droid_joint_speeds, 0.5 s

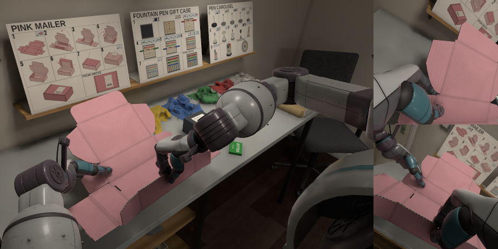R joints 99 30 -90 129 37 -97 94, 569 40 167, 3 -1 -100, 100 1 3, 0, tips 20 48 153, 29 65 154, 6 65 154. L joints 52 41 -26 98 80 -62 58, 739 151 131, -19 -88 -43, -90 -2 44, 0, tips 28 -48 152, 33 -68 155, 6 -59 152. Torso joints 477. Base. Camera 109 525 763, 55 -65 -52, -72 -69 10

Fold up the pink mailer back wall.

[-0.07, 0.00, -0.08, -0.12, -0.12, 0.13, -0.03, 1.00, 0.000, 0.000, 0.000, 0.000, 0.000, 0.000, 0.000, 0.000, 0.000, -0.24, -0.04, 0.10, 0.09, -0.13, 0.51, -0.59, 1.00, -0.004, 0.001, 0.000, 0.000, 0.007, -0.005, 0.000, 0.000, 0.000, -0.001, 0.000, 0.000, 0.000]
